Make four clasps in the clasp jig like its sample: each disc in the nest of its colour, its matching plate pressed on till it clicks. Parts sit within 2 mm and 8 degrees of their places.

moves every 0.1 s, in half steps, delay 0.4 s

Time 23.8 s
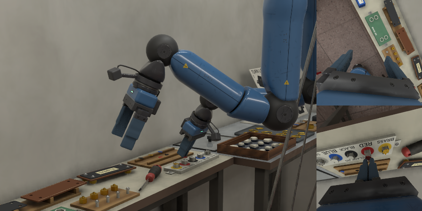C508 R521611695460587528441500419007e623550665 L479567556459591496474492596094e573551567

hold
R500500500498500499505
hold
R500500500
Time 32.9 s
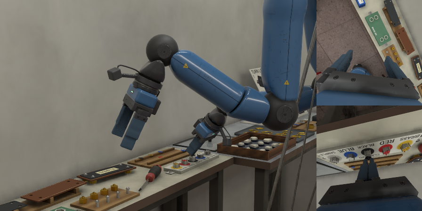C508 R529612705450578537441500419006e633549660 L479567556459591496474492596094e573551567

hold
hold
hold
hold
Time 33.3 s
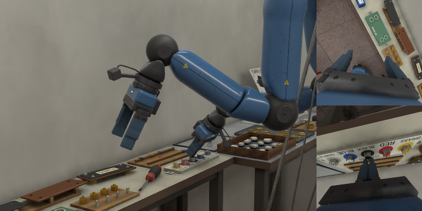C508 R529613705450578536441500419006e632549660 L479567556459591496474492596094e573551567

hold
R500492500
R500484503498500499500
R497482516497500497500
R493482533497500495500
R489484554495500493500
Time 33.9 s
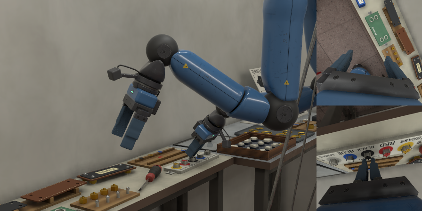C508 R529613705450579536441500419012e633549660 L479567556459591496474492596094e573551567

R485488571494502492500
R482494584493502489500
R482502587492500488500
R484510578493500489500
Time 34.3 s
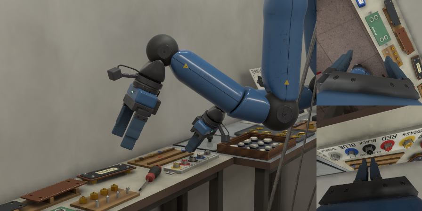C508 R528609710452581535441500419012e628550660 L479567556459591496474492596094e573551567

R487514565495502491500
R491514545
R495512527498502496500
R497508513
